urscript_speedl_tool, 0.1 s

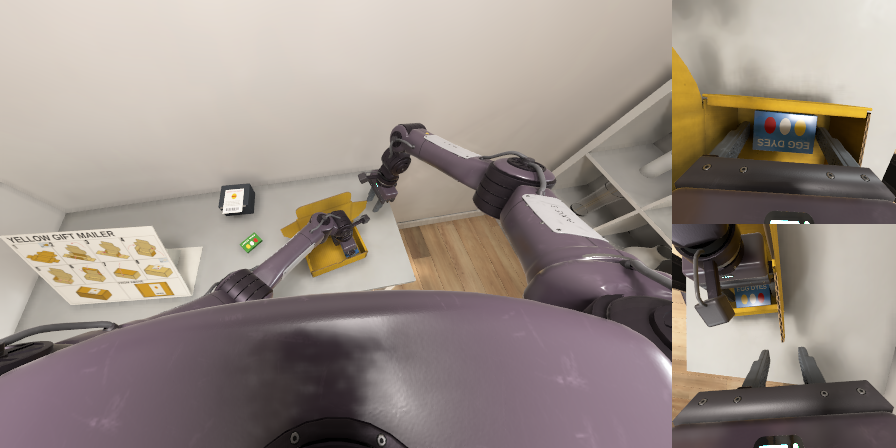R 136 696 446, -19 98 -10, -36 2 93, 40. L 48 822 337, 18 98 7, 36 0 -93, 95. Base. Camera 841, 0 89 46, 100 0 0

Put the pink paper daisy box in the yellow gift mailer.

speedl(in_tool([0.000, 0.000, 0.000, 0.00, 0.00, 0.00]), a=5) # right
rq_move(162) # right
speedl(in_tool([0.007, 0.010, -0.007, 0.00, 0.00, 0.00]), a=5) # left
rq_move(34) # left
set_base([0.000, 0.000, 0.00])
